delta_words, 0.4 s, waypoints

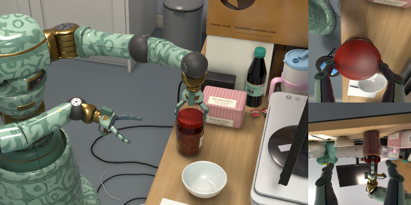R -59 931 1075, 93 19 -30, 31 0 95, 83, tips 0 -50 96, 0 50 97. L 100 891 1077, 0 100 0, 98 0 -21, 64, tips 0 35 97, 0 -40 97. Camera 1762, 0 61 79, 100 0 0

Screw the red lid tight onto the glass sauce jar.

R right 0t500500500i500500500 L right 0 open 1t500503500i500497500
